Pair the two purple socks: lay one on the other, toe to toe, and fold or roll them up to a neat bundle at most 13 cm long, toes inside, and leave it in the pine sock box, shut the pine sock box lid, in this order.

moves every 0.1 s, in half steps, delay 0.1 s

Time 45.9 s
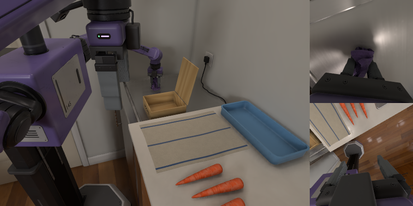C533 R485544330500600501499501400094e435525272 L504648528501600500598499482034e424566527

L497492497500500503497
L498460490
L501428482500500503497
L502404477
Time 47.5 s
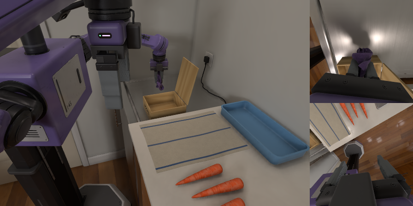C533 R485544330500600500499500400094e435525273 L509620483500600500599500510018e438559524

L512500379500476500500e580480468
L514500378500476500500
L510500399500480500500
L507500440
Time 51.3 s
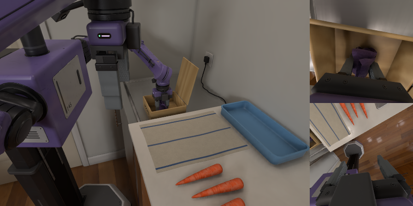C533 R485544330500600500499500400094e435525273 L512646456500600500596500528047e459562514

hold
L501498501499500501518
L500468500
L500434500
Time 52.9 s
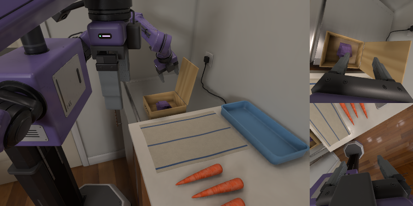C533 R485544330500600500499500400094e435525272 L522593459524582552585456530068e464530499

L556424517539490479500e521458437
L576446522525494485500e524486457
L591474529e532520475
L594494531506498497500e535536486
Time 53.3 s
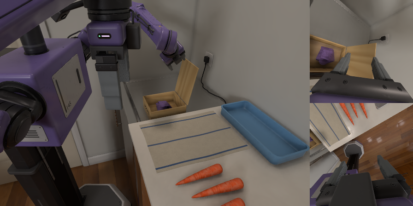C533 R485544330500600500499500400094e435525272 L531580462530566569577440523063e467525491

L569504524e527532492
hold
L509502503
hold
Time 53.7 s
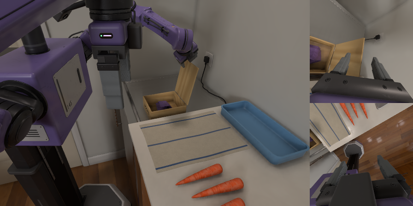C533 R485545330499600500499500400094e435525272 L544579466529563572576439523063e472530488

hold
hold
hold
L500502500
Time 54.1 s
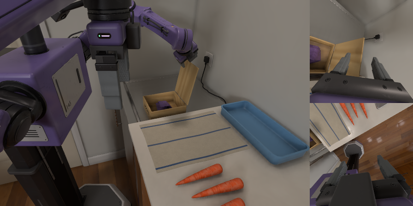C533 R485544330500600500499500400094e435525272 L544579466530563571576439523063e472530488

hold
hold
L504522501
L507544501
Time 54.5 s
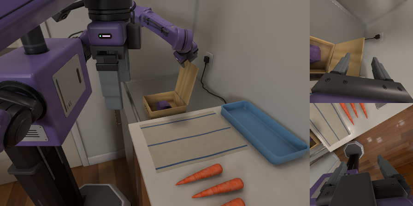C533 R485544330500600500499500400094e435525272 L544579466530563571576439523063e472530488

L501554499
L488544492499500501491
L466524487e496500504
L446508482500500500485e487486507
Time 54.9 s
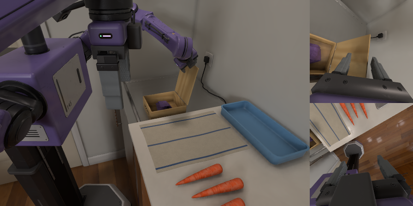C533 R485545330499600500499500400094e435525272 L543588465529564571576439523054e474533488

L427500478e479474508
L417512474500500503493e477468503
L413518473e479468499
L410526473500500506495
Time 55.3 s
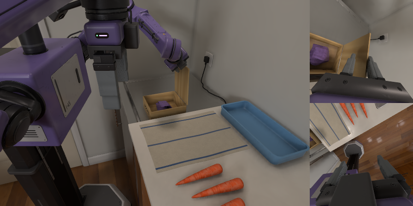C533 R484544330500600501499501400094e435525272 L530587461531563571575437523035e469527489

L407536470
L409548471
L414562474e506490479
L423572477499500504504e518504475
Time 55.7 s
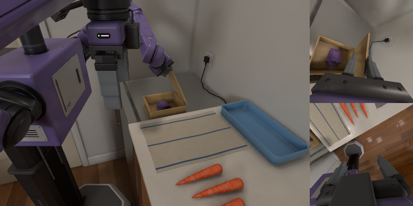C533 R484544330500600500499500400094e435525272 L514592456531563571575438522031e467522486

L433580481e526514472
L439582483500500503507e532518467
L446580485e536524462
L456578486e537530464
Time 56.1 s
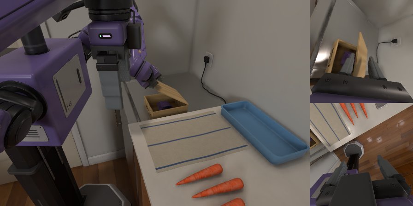C533 R485544330499600500499500400094e435525273 L502606452530563571576439522042e473525480

L467574488e536536468
L476568494e532536475
L483558495e528534479
L489546497
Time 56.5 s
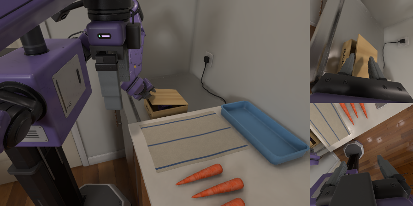C533 R485544330500600500499500400094e435525273 L496618450530563571576439522042e478529475

L491536497
L493528499
L496520499
L497512500
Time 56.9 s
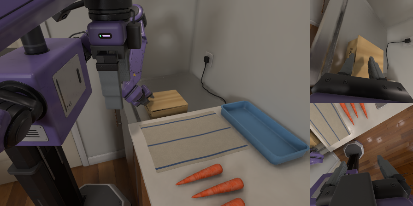C533 R485544330500600500499500400094e435525272 L494625450530563571576439522042e481534472

L500508500
L500506500
L500506500
L500506500
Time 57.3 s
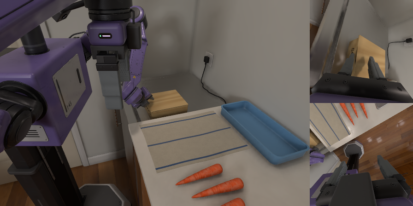C533 R485544330500600500499500400094e435525272 L494627450530564571576439522042e482535472

L500506500
L500506500
L500506500
L497506500
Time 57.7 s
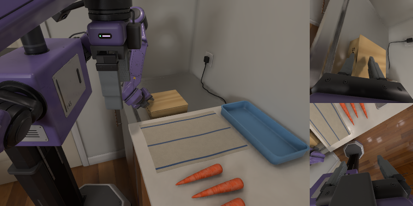C533 R485544330500600500499500400094e435525272 L494628450530564571576439522042e482536471

L487498496499500501500
L474484492499500504500e494488503
L473454491495500514500e480472527
L477426492492500526503e463460553
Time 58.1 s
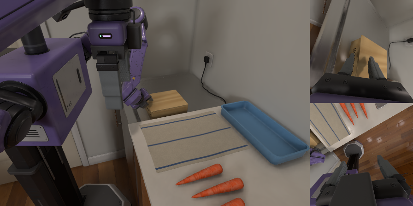C533 R485544330500600500499500400094e435525272 L492628449529564571577440522042e482535471

L486402495490498534500e448448569
L489392497488498539540e440450570
L490386499487500540540e437450561
L493388499490500537519e442456547
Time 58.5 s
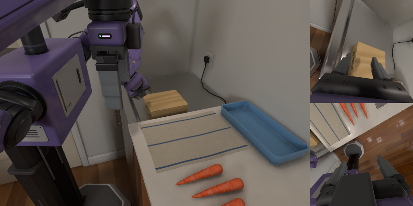C533 R485544330500600500499500400094e435525272 L489613448517572567586456526075e474527481

L496422499492500526500e460468525
L499460499e480484509
hold
hold
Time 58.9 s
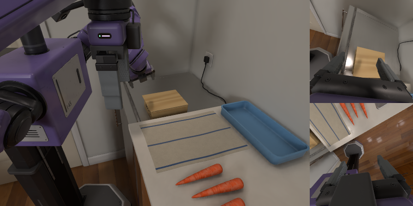C533 R485544330500600500499500400094e435525272 L488598448504578562592473528094e466522488

hold
hold
hold
hold
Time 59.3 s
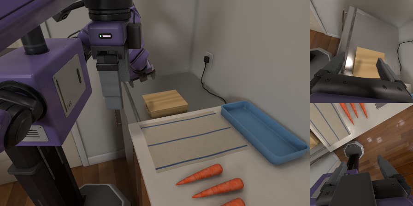C533 R485544330500600500499500400094e435525272 L488598448504578563592474528094e466521488

hold
hold
hold
hold
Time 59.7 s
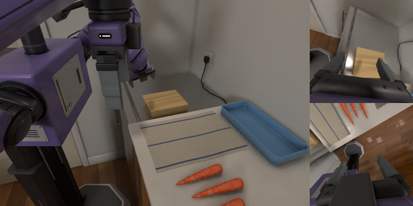C533 R485544330500600500499500400094e435525272 L488598448504578563592474528094e466521488

hold
hold
hold
hold
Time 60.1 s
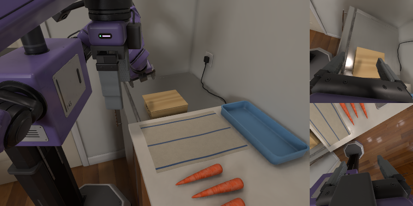C533 R485544330500600500499500400094e435525272 L488598448504578563592474528094e466521488

done
